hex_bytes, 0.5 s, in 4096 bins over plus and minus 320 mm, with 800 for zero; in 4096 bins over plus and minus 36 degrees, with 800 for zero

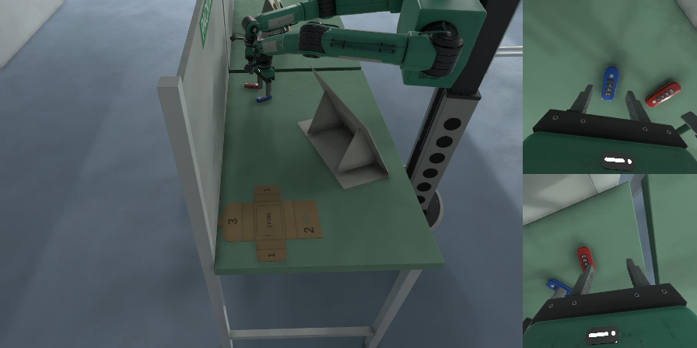R -57 910 1621, 0 100 -1, 12 1 99, 62. L 1 930 1453, 0 100 -1, -49 1 87, 62. Base. Camera 980, -1 72 70, 100 1 0

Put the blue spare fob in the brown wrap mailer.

8008008008008008007048127F68D78008008006EE800800800
